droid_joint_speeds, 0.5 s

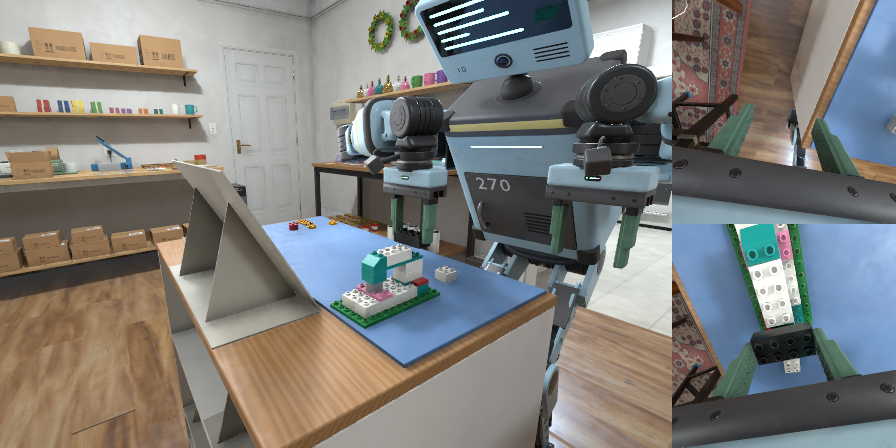R joints 122 8 -81 82 -92 99 75, 525 13 128, 0 0 -100, -2 -100 0, 62. L joints 131 59 -89 119 -83 95 -121, 451 269 140, 0 0 -100, -3 -100 0, 66. Torso joints 318. Base. Camera 1013 414 304, -59 -77 -24, -79 61 -2

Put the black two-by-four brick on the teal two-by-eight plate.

[-0.05, 0.01, -0.03, 0.02, -0.04, -0.05, -0.01, 0.52, 0.00, 0.00, 0.00, 0.00, 0.00, 0.00, 0.00, 0.40, 0.000, 0.000, 0.000, 0.000]
